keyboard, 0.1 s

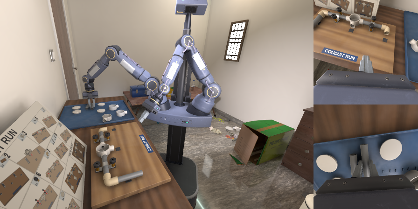R -520 457 1089, 0 100 0, 93 0 37, 19. L -75 382 726, -57 73 -38, -57 -1 82, 0. Base. Camera 478, 1 36 93, 100 -4 0

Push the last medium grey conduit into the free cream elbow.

R> r14 x19 L> d6 s13
